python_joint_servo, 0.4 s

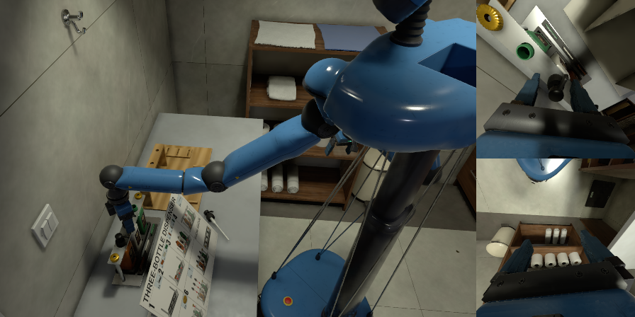R joints 5 -39 143 0 -90 22, 250 -230 959, 24 -2 -97, 45 89 9, 94. L joints 52 46 51 0 -97 32, 455 691 990, 0 0 -100, -99 11 0, 61. Torso joints 775. Base. Camera -352 888 1979, 56 -49 -67, -64 -77 2
right.servo_j([0.090, -0.682, 2.498, 0.003, -1.574, 0.389])
right.gripper.move(0.094)
left.servo_j([0.902, 0.802, 0.884, -0.003, -1.689, 0.559])
left.gripper.move(0.061)
torso.move(0.775)
base.move(0.000, 0.000, 0.000)

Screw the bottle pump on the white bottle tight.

left.servo_j([0.902, 0.804, 0.879, -0.003, -1.685, 0.600])
left.gripper.move(0.019)
